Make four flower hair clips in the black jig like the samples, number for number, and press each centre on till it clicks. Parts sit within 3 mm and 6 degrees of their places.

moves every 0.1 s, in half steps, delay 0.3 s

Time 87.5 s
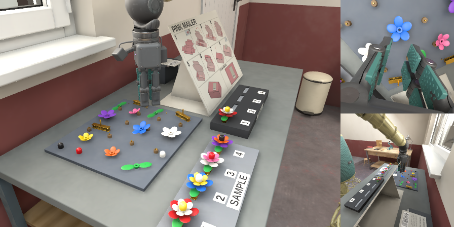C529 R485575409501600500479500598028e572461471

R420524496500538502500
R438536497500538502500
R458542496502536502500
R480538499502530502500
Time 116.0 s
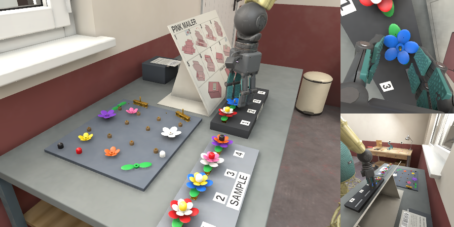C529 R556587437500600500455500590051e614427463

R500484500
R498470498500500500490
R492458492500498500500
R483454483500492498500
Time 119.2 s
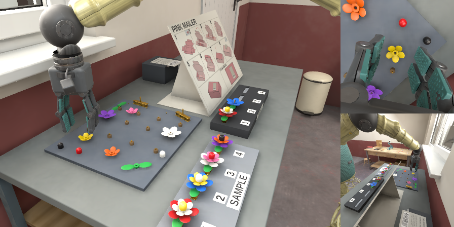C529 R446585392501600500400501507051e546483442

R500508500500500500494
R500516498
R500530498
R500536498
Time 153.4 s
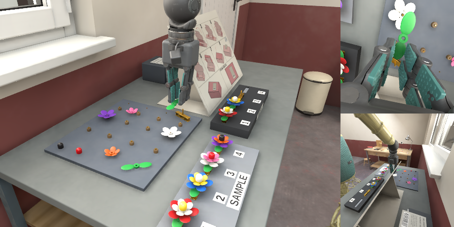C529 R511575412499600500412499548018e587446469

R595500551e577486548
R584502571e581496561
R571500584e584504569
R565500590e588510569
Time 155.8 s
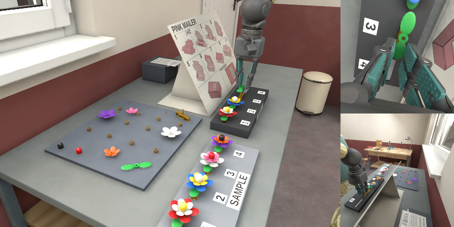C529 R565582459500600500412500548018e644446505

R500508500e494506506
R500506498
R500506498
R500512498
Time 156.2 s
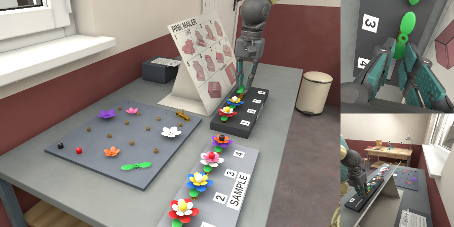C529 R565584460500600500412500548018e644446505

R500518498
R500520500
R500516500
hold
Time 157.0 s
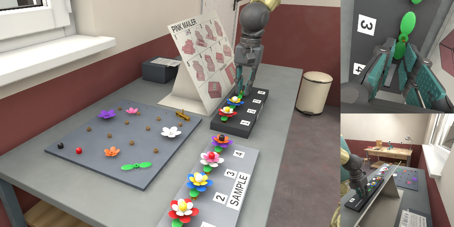C529 R565589459500600500412500548018e639448505

hold
hold
hold
R500496498
R500484498
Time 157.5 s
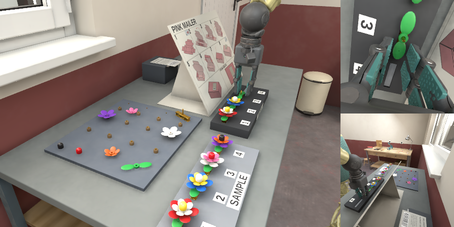C529 R566589459500600500412500548026e639448505

R500468498
R496454494e534494500
R491448483500500500540e526492495
R476454461500500500540e491482479
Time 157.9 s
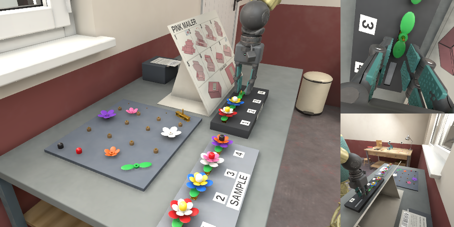C529 R566587459500600500412500548026e641447505

R460466434500500500537e452474463
R449482415e421472452
R443492407e405476443
R441498407e399480438
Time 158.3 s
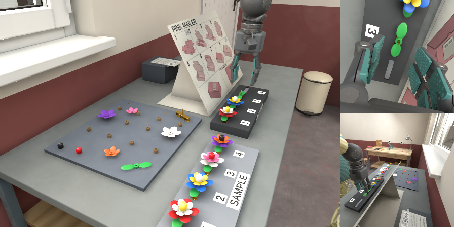C529 R562576453500600500412500548064e644445503

R435500408e401488438
R429500410498498500500e405494439
R425500416e409502441
R418500423e413506445
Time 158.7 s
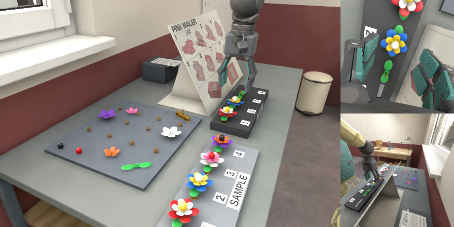C529 R550575434500600501412500548067e626439490

R412500431e415512447
R405502437e419520451
R401502442e422526454
R399506446e422530454
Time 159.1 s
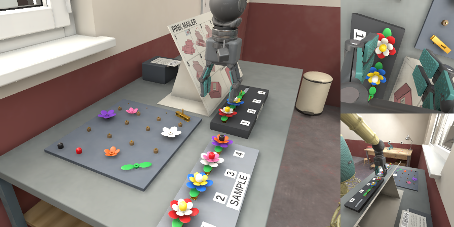C529 R534574416501600500412500547067e606438477

R405516451e422532456
R418534457e426536458
R436546468e436538464
R463546482e455530477
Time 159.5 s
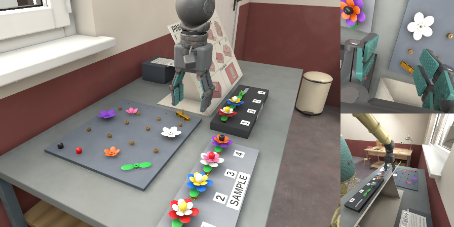C529 R513575404501600500412501547067e589443466

R484538493
R496522500
hold
hold
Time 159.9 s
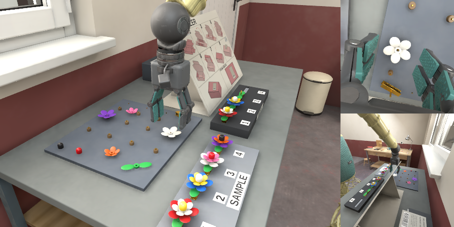C529 R502584398501600500412501547067e575450458

hold
R498506500500500500494
R498512500
R498522500
R500526498
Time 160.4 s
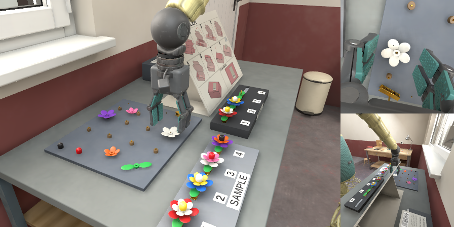C529 R502586398500600500412500547067e573451457

R500526498
R500520500
R500512500
hold
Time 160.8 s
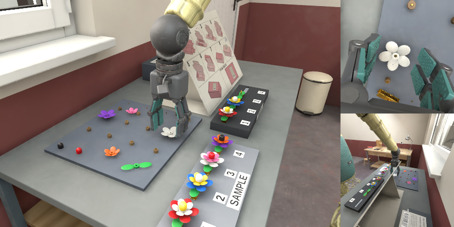C529 R501590398500600500412500547061e571453456

hold
R502498500500498500489
hold
hold
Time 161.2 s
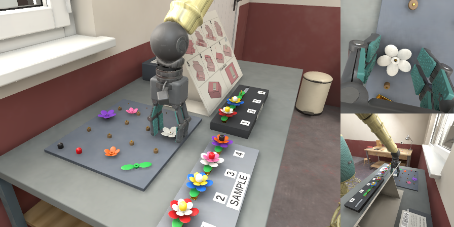C529 R501593398500600500412500547061e570454455

hold
hold
hold
R500484500
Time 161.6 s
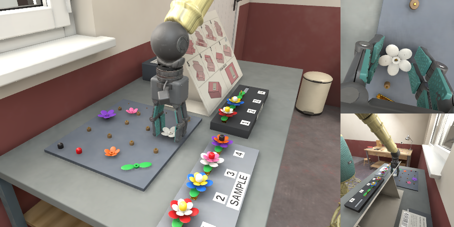C529 R502593398500600500411500546051e570454456

R500466500
R500444498
R504434500e533476516
R518438509e543472524
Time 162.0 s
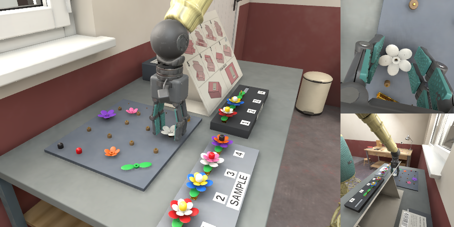C529 R501591398500600500411500546051e570454456

R539452522e548470529
R564468536e560468537
R584480547e572468546
R595490553e575472550
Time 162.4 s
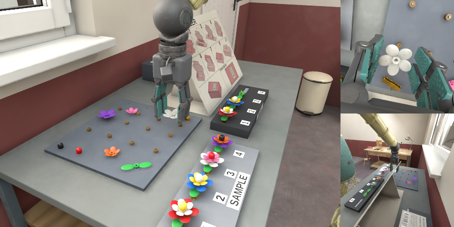C529 R504578399500600500411500546051e578449459

R595496557e575476550
R593500559e577482552
R591502565502502500500e581488555
R586502571e583492557
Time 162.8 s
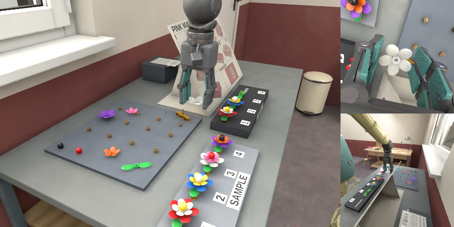C529 R522574410500600499411500546051e592442469

R584500575
R580500577
R576504578
R570512576e581516557
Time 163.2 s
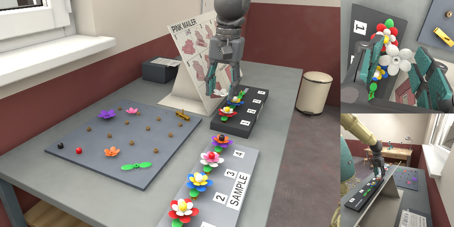C529 R541575425499600500412499547051e610439481

R560522567
R540528544
R519526521
R506516506
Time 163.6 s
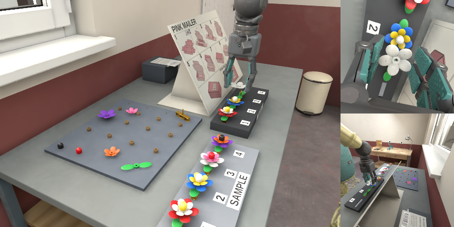C529 R556576441499600499412499547051e629440494

R502506502
hold
hold
R500502506
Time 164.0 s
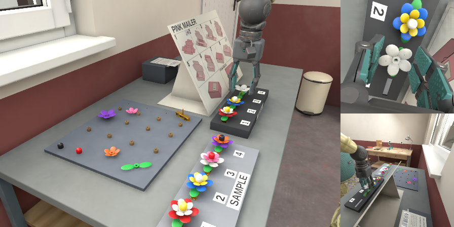C529 R560581445500600500412500547051e633442498

R501502514
R505504520
R505504522
R503504518
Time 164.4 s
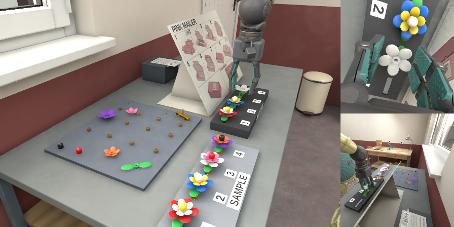C529 R560581447500600500412500547051e633442498

R501504512
R502506506
R500506502
R500506500
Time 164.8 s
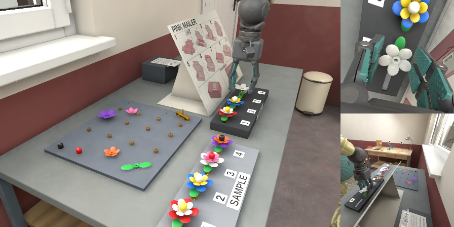C529 R561582451500600500412500547051e636443500

R500506498
R500506498e496508506
R500508498e496508506
R500510500e492504502
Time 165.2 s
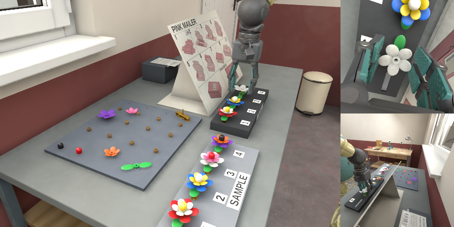C529 R561584452500600500412500547051e635444500

R500512500
R500512498
R500510498
R500506500
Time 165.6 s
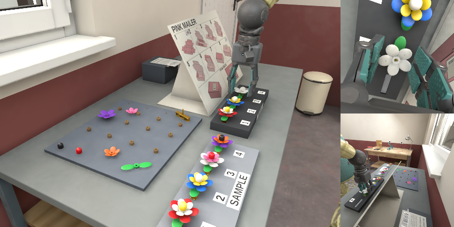C529 R561585451500600500412500547051e634445501

hold
hold
hold
hold
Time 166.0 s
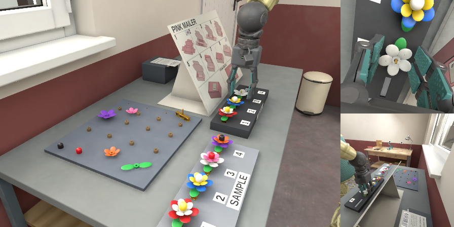C529 R561588451500600500412500547051e632445500

R500498498500500500509
hold
hold
hold
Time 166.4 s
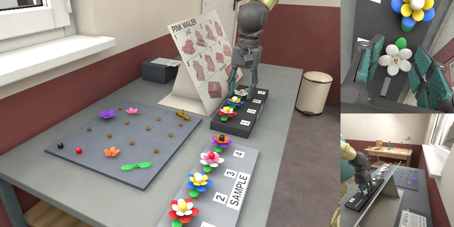C529 R561587451500600500412500547052e632445500

R500492500
R500476500
R496460494500500500490
R491452485500496500500
R478454467500488500500e500494494
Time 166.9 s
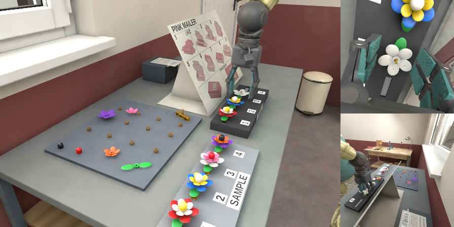C529 R561587451500600500412500547060e632445500

R459464442500480498500e461496484
R444480421500474498500e424494468
R437492408500470500500e408496459
R433498406498468500500
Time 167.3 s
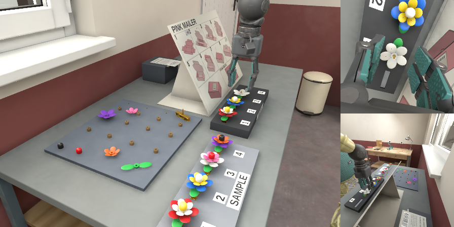C529 R559577448499600500410499543050e636443500

R431500410498468500500
R422500420498468502500
R409500435498468502500e412524467
R400500456498470502500e417536481
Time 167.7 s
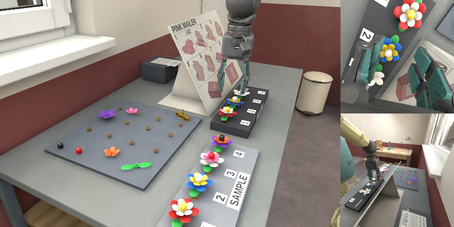C529 R546575430501600501403500523050e618442491

R391502484498470502500e426544494
R387502508500468502500e438550505
R388500526500468502500
R392500536498470502500
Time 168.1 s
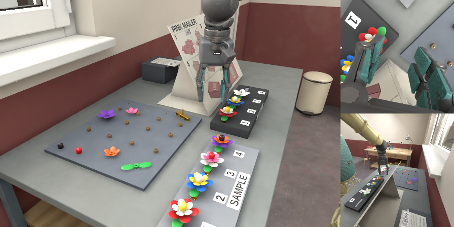C529 R528574415501600500400501500050e599446482

R392502542498470502500
R392504542500468502500e451556509
R394510542502468502500e448558505
R404524539502468502500
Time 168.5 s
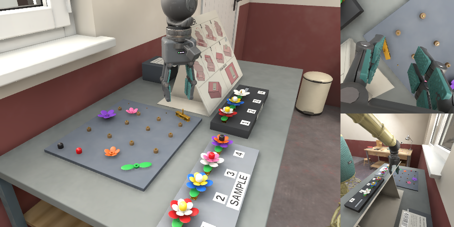C529 R504574419501600500403501477050e586457483

R420540534500470502500
R445548523500474502500
R471544512502480502500
R490530505502486502500
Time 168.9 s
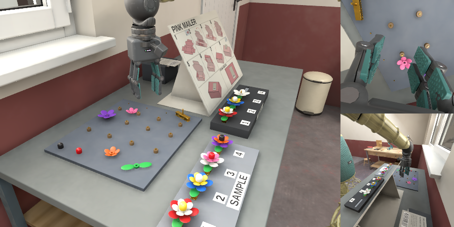C529 R482577427501600500411501455050e575469484

hold
hold
R500502500500500502500
R500502500
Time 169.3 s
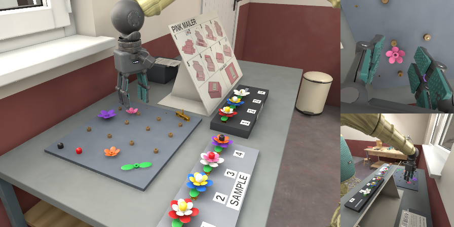C529 R474585430501600500419501441050e569476484

hold
R502502500500500500494
R502510500
R500522500
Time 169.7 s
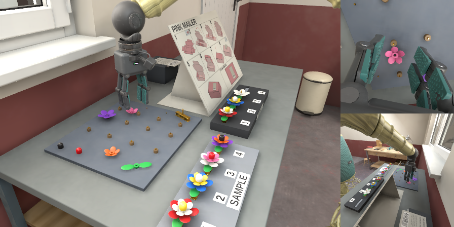C529 R474586430500600500419500441050e569477484

R500534500e490520503
R500536500
R500530500
R500518500
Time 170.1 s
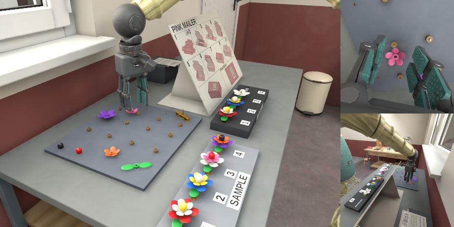C529 R475588430500600500419500441044e569477484

hold
R500502498
R500500498500500500489
hold
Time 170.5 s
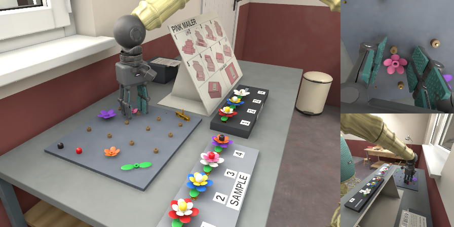C529 R475595430500600500419500441044e567481484

hold
hold
hold
hold
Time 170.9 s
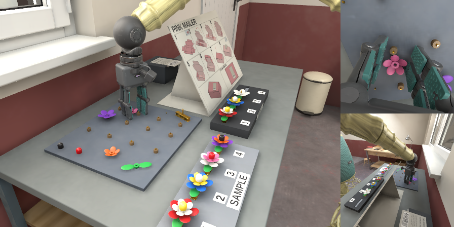C529 R475595430500600500419500441035e566481484

R502486500
R502468500
R500444500
R502430498
R510432497e526472505
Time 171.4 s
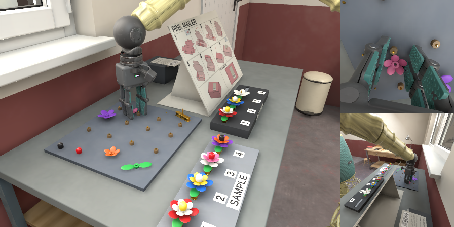C529 R475594430500600500419500441034e567480484

R524444493e528474510
R549458487500504500500e535468514
R573470476e545460517
R592484471500504498500e547462517
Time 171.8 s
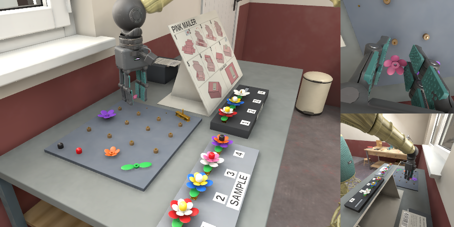C529 R476581430500600500419500441034e571474485

R600492469500506498500e549464517
R602500470500506498500e549466515
R604500470500504500500e547468513
R604500472500504500500e547470513
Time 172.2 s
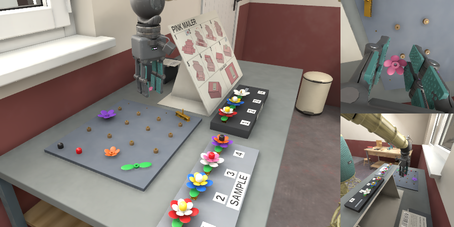C529 R490574426500600500418500443034e580467488

R606500476500506498500e547472513
R605500486500506498500e551476517
R604500498500504498500
R603500516498504498500
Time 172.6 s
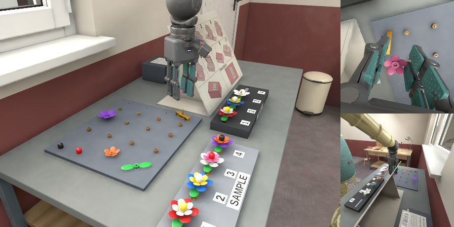C529 R512574420499600500416499446034e591459491

R600500534498506498500
R593500551500506498500e587508557
R587502563500506498500e593520565
R578504570500504498500e598528568
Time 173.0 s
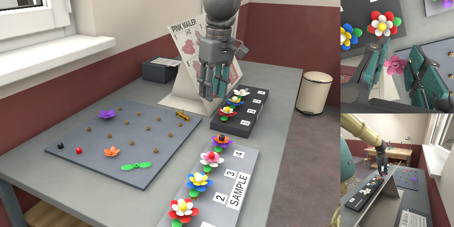C529 R534574420499600500414499449034e604454496

R574506574500504498500e601536566
R566512570502504498500e595542559
R557520561502506498500e579544550
R538526540
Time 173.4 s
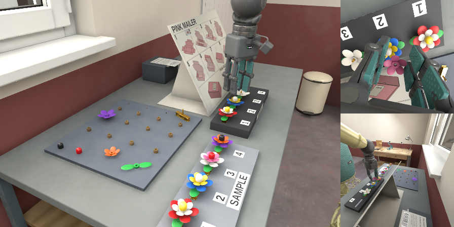C529 R553575432499600499412499453034e624458510

R519526519
R506518506
hold
hold
